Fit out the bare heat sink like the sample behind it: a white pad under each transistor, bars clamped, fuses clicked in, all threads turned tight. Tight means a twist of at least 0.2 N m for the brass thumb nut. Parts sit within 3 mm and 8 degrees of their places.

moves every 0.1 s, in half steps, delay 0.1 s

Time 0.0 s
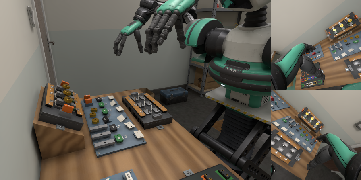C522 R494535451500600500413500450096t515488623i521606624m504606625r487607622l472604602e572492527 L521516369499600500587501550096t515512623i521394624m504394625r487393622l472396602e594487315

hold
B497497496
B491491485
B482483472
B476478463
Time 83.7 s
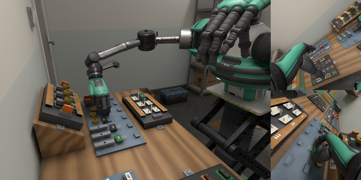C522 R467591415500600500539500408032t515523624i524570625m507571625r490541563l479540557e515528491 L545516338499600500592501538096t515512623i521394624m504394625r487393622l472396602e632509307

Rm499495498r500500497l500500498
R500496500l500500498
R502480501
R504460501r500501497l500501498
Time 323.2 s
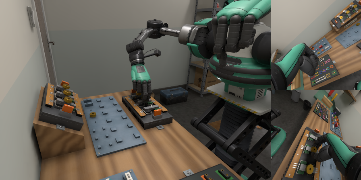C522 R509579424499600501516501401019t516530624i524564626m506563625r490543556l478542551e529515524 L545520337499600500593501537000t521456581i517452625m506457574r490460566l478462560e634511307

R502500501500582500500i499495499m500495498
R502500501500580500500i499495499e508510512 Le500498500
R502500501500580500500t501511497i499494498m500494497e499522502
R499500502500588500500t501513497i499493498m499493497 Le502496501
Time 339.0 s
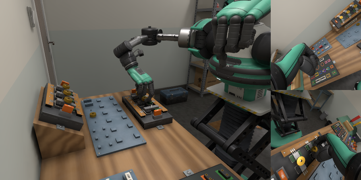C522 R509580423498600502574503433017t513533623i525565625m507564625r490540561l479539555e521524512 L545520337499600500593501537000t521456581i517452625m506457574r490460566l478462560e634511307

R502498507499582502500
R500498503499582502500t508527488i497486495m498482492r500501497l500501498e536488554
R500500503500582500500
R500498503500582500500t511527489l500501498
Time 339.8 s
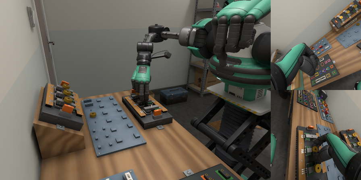C522 R510580424499600503481503402016t511534623i525563625m506566625r490541556l478541551e532522529 L545520337499600500593501537000t521456581i517452625m506457574r490460566l478462560e634510307

Rr500502499l500501500
Rt510523491i497488496m499484493r500501500
Rt504510497i498495499m500493498
Rt500499500i500501500m501500500r500499500l500499500
Rt500499500i500501500m500501500r500499500
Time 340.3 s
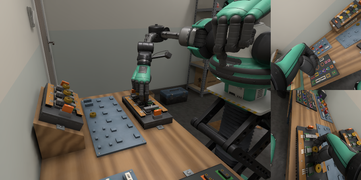C522 R510580424499600503480503402017t511533623i525564625m506566626r490542556l478542551e533522529 L545520337499600500593501537000t521456581i517452625m506457574r490460566l478462560e634510307

Rt500498500i500501500m500502500
Rt500498500i500501500m499502500
Rt500495500i500504500m500504500r500500501
Rt502492501i499507500m500505500r500499502l501498503
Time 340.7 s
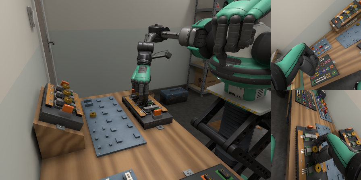C522 R509580424499600503480503402023t511530623i526567625m506569626r490542556l478541551e533522529 L545520337499600500593501537000t521456581i517452625m506457574r490460566l478462560e634510307

Rt503493501i499508500m500503499r500499506l501498505
Rt503495501i498504500r500499504
Ri499499500r500500503
Rr500500502l501500502
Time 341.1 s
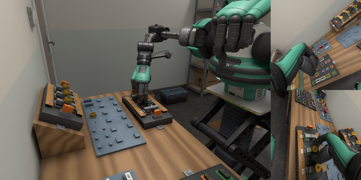C522 R509580424499600503479503402036t514523624i524574625m506572625r490540561l478539556e533522529 L545520337499600500593501537000t521456581i517452625m506457574r490460566l478462560e634510307

Rt501499500
Rr500500502l500500502
Rr500500502l500500502
Rr500500502
Rr500500502
Rl500500501
R503500500
hold
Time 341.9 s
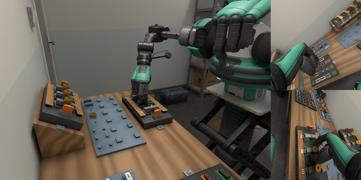C522 R509580424499600503479503402036t515522624i524572625m506573625r490540566l478539559e533522529 L545520337499600500593501537000t521456581i517452625m506457574r490460566l478462560e634510307

hold
hold
R497500497497480500500t500501500
R497500495494454500500t501507499i499497499m500497499r500500499l501500499
R497498495496430499500t500501500i500499500m500499500r500500501l501500500e481502476
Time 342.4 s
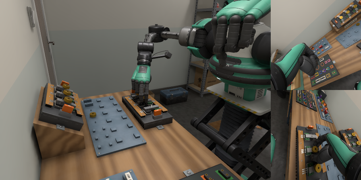C522 R509580424499600502484502401036t515522624i524572625m506573625r490540566l478539560e533522529 L545520337499600500593501537000t521456581i517452625m506457574r490460566l478462560e634510307

R498498499498414499500t501506499i500497500m500497500r500500499l500500499
R498498499500402500500t500497501i500501501m500500501r500500501l500500501
R501500498500398500500
R500500500500410500500e462504434
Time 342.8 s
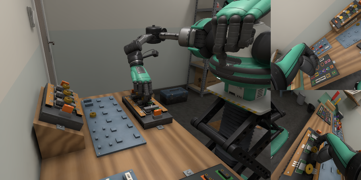C522 R509580424499600501542501409029t516526624i524570625m506570625r490540565l479539559e527524522 L545520338499600500593501537000t521456581i517452625m506457574r490460566l478462560e634510307

R497500503503432503500t500501500i500498500m500498500
R496500505502460504500t500508500i500492500m500493500
Rt500513500i500487500m500488500
Rt500503499i500498499m500499499l500500499
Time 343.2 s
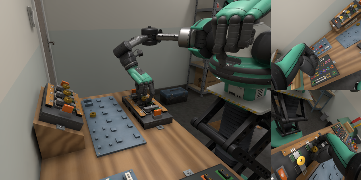C522 R509580424498600501581502441028t515525625i523568626m506568625r490540566l479539560e521524511 L545520337499600500593501537000t521456581i517452625m506457574r490460566l478462560e634510307

Rt500504498i500498498m500499498r500500498l500500498
Rt501504498i499499498m500499498r500500497
R499500502502502501500t501511498i499491499m500492499r500500497l501501498
R502500501502526501500i499490498m500491498r500500497l501501498
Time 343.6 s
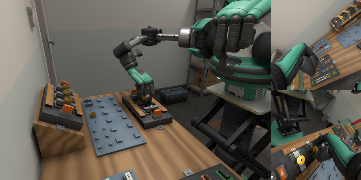C522 R509580424498600501581502442020t515531623i524567625m506567625r490540565l478539558e521525511 L545520337499600500593501537000t521456581i517452625m506457574r490460566l478462560e634510307

R502500501500556500500t501511498i499489498m500490498r500501498
R502500504500576500500t502513496m500491497r500501498l500500498e530490557
R499500504500582500500t504515496m500490497
R499502502500582500500t506516495m499488496l500500499
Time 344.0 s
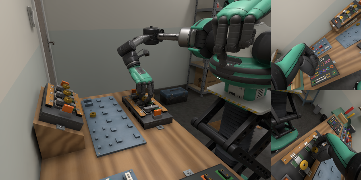C522 R510580424498600502558503419018t512531624i524563625m506566626r490541562l479540556e525524518 L545520337499600500593501537000t521456581i517452625m506457574r490460566l478462560e634510307

R499500502499582502500t506516495m499486495r500500499l500501499
R499500502499582502500t507517494i498491497
R500500500499580502500t509518494m499486494r500500499
R499498502499556502500t510519493i497491497m499484493r500500499l500500499
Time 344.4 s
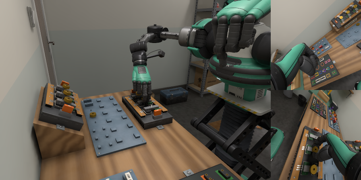C522 R510580424499600503505503400017t510532624i525562625m507567627r490541561l479540555e531522527 L545520337499600500593501537000t521456581i517452625m506457574r490460566l478462560e634511307

R496498502499526502500t507520493m499483493e506492505
Rt504520493m499481492r499501499
R492498504500504500500
Rt501520492i498493497m499480491r500501499l500500499
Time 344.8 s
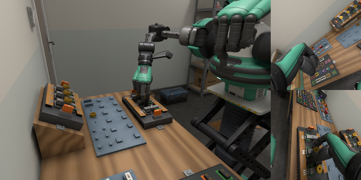C522 R511580424499600503480503402014t518535623i524559625m506567627r490541560l478540554e533521529 L545520337498600500593502537000t521456581i517452625m506457574r490460566l478462560e634510307

Rt500517494i499493498m500482493
Rt500507498i499497499m500492497
Rt500499500i500501500m499500500l500500501
Rt500499500m499501500r500499501l500500501
Rt500498500i500502500m500501500
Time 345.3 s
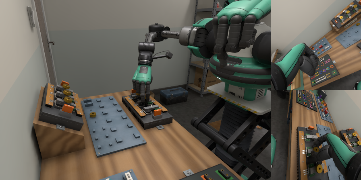C522 R511580424500600503480503402015t518534624i524560625m506568627r490542559l478540553e533521529 L545520337499600500593501537000t521456581i517452625m506457574r490460566l478462560e634510307

Rt500498500i499502500m500501500
Rt499495500i499505500m500503499
Rt498491501i499509500m500506499r500500502l500500502
Rt498491501i499509500m500503499r500499504l500500503
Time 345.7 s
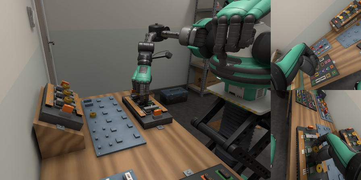C522 R510580424499600503479503402022t518531624i524565625m506571627r490541560l478540554e533521529 L545520337499600500593501537000t521456581i517452625m506457574r490460566l478462560e634510307

Rt498493500m500500499r500499505
Ri500501500m500498499r500499503
Rm500498500r500500502l501499503
Rt499499500m500499500
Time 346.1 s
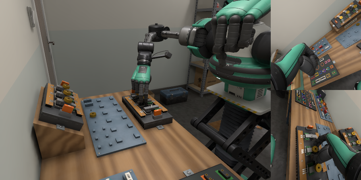C522 R510580424499600503479503402036t516522624i523573625m506573625r490540565l478540557e533521529 L545520337499600500593501537000t521456581i517452625m506457574r490460566l478462560e634510307

R500500500i500499500r500500501l501500501
Rl500500501
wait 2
R498498496497478500500m500499500
R497498495494454500500t500507499i500496499m500496499r500500499l501500499
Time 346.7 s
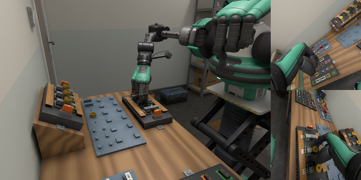C522 R510580424499600503480502402036t515521624i524572625m506572625r490540566l478539560e533521529 L545520337499600500593501537000t521456581i517452625m506457574r490460566l478462560e634510307

R495498496496432502500t500501500i500499500m500499500r500500501l501500500
R498500499498418499500t500506499i500497499m500497499r499500500l500500499
R498500499500406500500t500498501i500501501m500501501r500500501l500499500
R498500499500398500500m500501500e458506435
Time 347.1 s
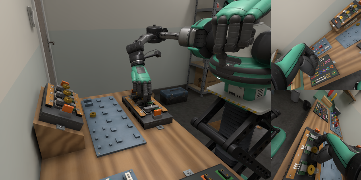C522 R509580424500600500531501405029t515526624i524569625m506569625r490540566l479539559e529523525 L545520338499600500593501537000t521456581i517452625m506457574r490460566l478462560e634510307

R500500500500408500500
R497498503503430503500t500501500i500498500m500499500
R497500503503458503500t500507500i500492500m500493500
R499500502502482501500t500513500i500487500m500488500
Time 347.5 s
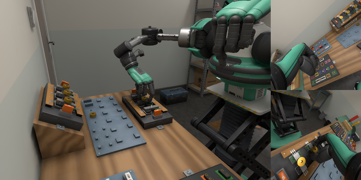C522 R509580424499600501579502438031t515524624i524570626m506570625r490540566l479539559e522524513 L545520337499600500593501537000t521456581i517452625m506457574r490460566l478462560e634510307

Ri500493500m500489500
Rt500503499i499497498m500500499r500500499
Rt501505497i499497497m500500497r500500498l500501498
R499502504502502501500t501506497i499496498m500499497r500500497
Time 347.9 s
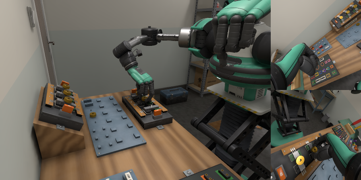C522 R509580423499600501581502442020t515530625i524565626m506565626r490540566l479539559e521524510 L545520337499600500593501537000t521456581i517452625m506457574r490460566l478462560e634510307

R500500503502524501500t501513497i499488498m500491498l500501498
R500500503502554501500m500490498r500501498l500501498e521490544
R502500504499574502500t502514497i498488498m500489498r500501498
R499500504499580502500t504516495m499489496l500500498
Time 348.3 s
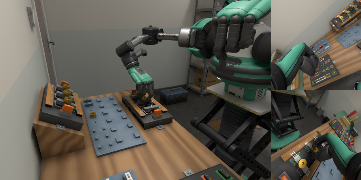C522 R509580424498600503565503424018t512531624i525563626m507565626r490541563l478540556e523524514 L545520337499600500593501537000t521456581i517452625m506457574r490460566l478462560e634510307

R499500504500582500500t507517495m499488496r499501498
R499502502500584500500t510518495i498489497m499487495e534486547
R500502503499584502500t510519494i497488496m499486495r500500498
R500500503499580502500
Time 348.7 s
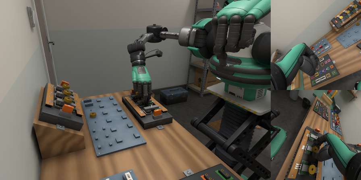C522 R510580424499600503513503401017t511532624i525561626m506566626r490542561l478540555e529522525 L545520337499600500593501537000t521456581i517452625m506457574r490460566l478462560e634510307

R499500502499558502500t511521493m499484493r500500499l501501499
R493500502499530502500t507521492m500482492
Rt503521492m500481491r500501499
hold
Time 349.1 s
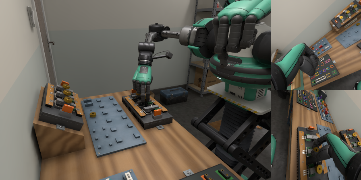C522 R511580424499600503480502402012t519535624i524558625m507567626r490541560l479541554e533521529 L546520337499600500593501537000t521456581i517452625m506457574r490460566l478462560e634510307

Rt500519493m498482492l500500499
Rt500509497i499497499m499491497
Rt500499500i500501500m500500501r500499500l500500501
Rm500501500l500500501
Rt500498500i500501500m500501500
Rt500498500i499501500m500501499
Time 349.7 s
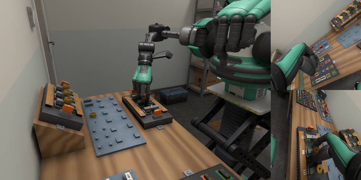C522 R511580424499600503480502402016t519534624i525560626m508569627r490541559l478541554e533521529 L546520337499600500593502537000t521456581i517452625m506457574r490460566l478462560e634510307

Rt500496500i499503499m500502499
Rt498490500i500512499m499506498r500500502l501499502
Rt497491500i499513499r500500504l501498503
Rt497493500i498511499m499502499l500499504
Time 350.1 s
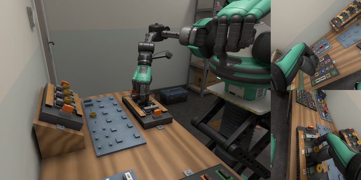C522 R510580424499600503480503402025t519529624i525566625m507572626r490541560l478540555e533521529 L545520337499600500593501537000t521456581i517452625m506457574r490460566l478462560e634510307

Ri499503500m500498500r499500503l500499502
Ri500498501l500500502
Rt499499500m500498500r500500502
hold
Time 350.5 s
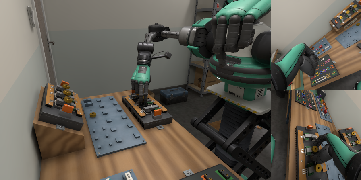C522 R509580424499600503479502402037t516522624i523574625m507573625r490541564l478539558e533521529 L545520337499600500593501537000t521456581i517452625m506457574r490460566l478462560e634510307

hold
R500498497497478500500i500499500r500499501
R498498496494454500500t500506499i500496499m500497499r500499500
R497498497497432500500t500501500i500499500m500498500r500499501
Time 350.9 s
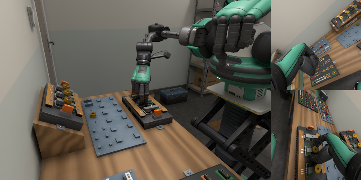C522 R509580424499600501489501401035t515522624i524572625m507573625r490540566l478539559e533521529 L545520337499600500593501537000t521456581i517452625m506457574r490460566l478462560e634510307

R497500497500418500500t500507499i500496499m500497499r500500499
R498500499500406500500t500497501i500502501m500501501r500500501e461506447
R500500497498398499500t500498501i500501501m500501501
R498498499500408500500
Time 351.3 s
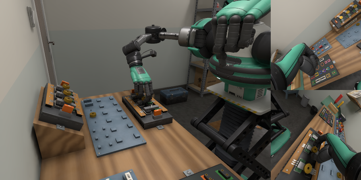C522 R509580424499600501548501412030t515525624i524570625m507571625r490540566l478539559e527523522 L545520338499600500593501537000t521456581i517452625m506457574r490460566l478462560e634510307

R497500503503430503500t500501500i500498500m500499500e471500444
R497500503503458503500t500507500i500492499m500493500
Rt500512500i500487499m500488500
R502500501502496501500t500511500i500496500m500488500
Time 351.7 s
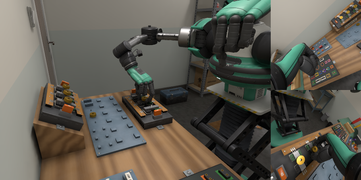C522 R509580424499600501581502441025t515527624i524567626m507567626r490540566l478539559e521523511 L545520337499600500593501537000t521456581i517452625m506457574r490460566l478462560e634510307

Rt500502499i499498499m499500499r500500499
R497502503t501513495i498493497m499496496r500500497l501500498
Rt503525489i498486495m499490493
Ri498486495r500500497l501500497
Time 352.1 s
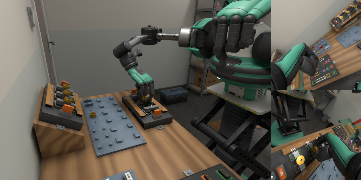C522 R509580424498600502581502442018t515532624i524565625m506565625r490540565l479539558e521523510 L545520337499600500593501537000t521456581i517452625m506457574r490460566l478462560e634510307

R499500502500502500500t503525489i498484494m500487494r500500497
R500500503500524500500r500500497l501500498
R500500503499554502500r500500497l500500498
R500498503500574503500t504525489r500500497l500500498
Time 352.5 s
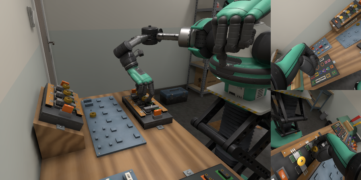C522 R509580424499600502574502433017t514533623i525564625m507565624r490540561l479539555e522523512 L545520337499600500593501537000t521456581i517452625m506457574r490460566l478462560e634510307

R500498503502580501500e533488557
R500498500500582500500t509524489m499485493r500501497l500501498
R500498500499582502500
R502498501499582502500t514523490l500501498
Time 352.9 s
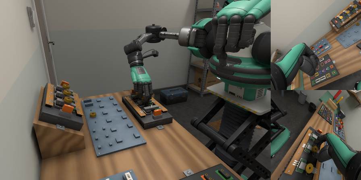C522 R509581424499600503527503404015t507535622i526563624m507565624r491540558l479540553e528522523 L545520337499600500593501537000t521456581i517452625m506457574r490460566l478462560e634510307

R503496503499580502500
R503496503499558502500t517524490i495485495m498486495r499501499l500501499e514488514
R500496500499528502500
hold
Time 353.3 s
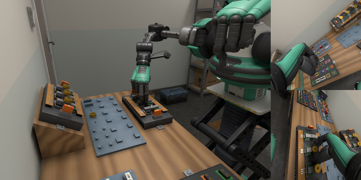C522 R509580424499600503481503402014t508535622i525564625m506564624r490541557l478541551e532521529 L545520337499600500593501537000t521456581i517452625m506457574r490460566l478462560e634510307

R504498501500502500500t517524490i497483494m500490496r500502499l500501500
Rt515522491i497484494m500493497r500501500
Rt507510497i498492498m500497499
Rt499500500i499500500m500501500r500499500l500499500
Rt499499500i499501500m500501500r500499500
Rt500498500i500502500m500501500
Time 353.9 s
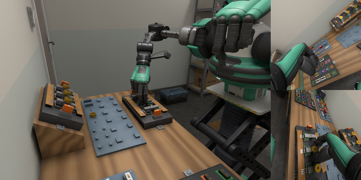C522 R509580424499600502479502402015t509534622i525566625m505562624r490542556l478542551e533520529 L545520337499600500593501537000t521456581i517452625m506457574r490460566l478462560e634510307

Rt501498500i500502500m500501500
Rt501496500i500503500m500503500
Rt504491501i499506499m501508500r500500503l500500503
Rt505491502i499504500m502509501r500499503l501499503
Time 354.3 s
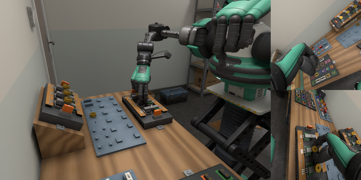C522 R509580424499600503479502402021t508531622i525569626m505566624r490541556l478541551e533520529 L545520337499600500593501537000t521456581i517452625m506457574r490460566l478462560e634510307

Rt505494502i500501500r500499507l501500504
Rt503497501i500499500m501501501l501499504
Ri500499500l500500503
Rt501499500r500500502
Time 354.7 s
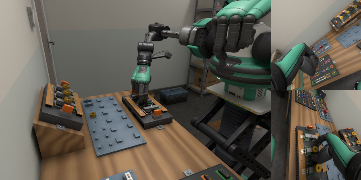C522 R509580424499600503479502402036t514522624i524572625m507574625r490540563l478540556e533520529 L545520337499600500593501537000t521456581i517452625m506457574r490460566l478462560e634510307

Rr500500502l500500502
Rr500500502
Rt501501500i500499500m500499500l501499502
R498498499497486500500t501503500m500498500
R498498496494464500500t501500500m500499500
R498498496496440499500
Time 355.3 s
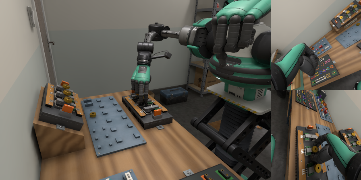C522 R509580424499600502483502402034t515523624i524571625m507572625r490540566l479539559e533520529 L545520337499600500593501537000t521456581i517452625m506457574r490460566l478462560e634510307

R498500499498420499500t500499500
R498500499500408500500
R500500497500400500500e458506438
R500500500500404500500
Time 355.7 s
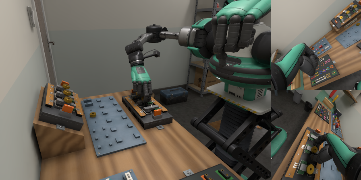C522 R509580424499600501535501406034t515522624i524571625m507571625r490540566l479539559e528522523 L545520338499600500593501537000t521456581i517452625m506457574r490460566l478462560e634510307

R499500502502422501500
R497500503502448504500t500504500i500495500m500495500
R497498503502476504500t500510500i500490500m500489500
R500500503t500511500i500488500m500488500
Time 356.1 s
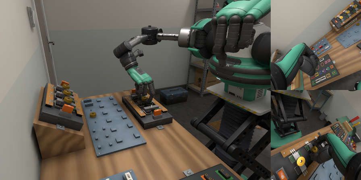C522 R509580423499600501580501440032t515523624i524570625m507570625r490540566l479539559e521523511 L545520337499600500593501537000t521456581i517452625m506457574r490460566l478462560e634510307

Rt500510500i500499500m500499500
Rt500504498i499497498m499497497r500500499
Rt501516493i498491496m499491495r500500497l500500498
Rt502523490i497485495m499486494
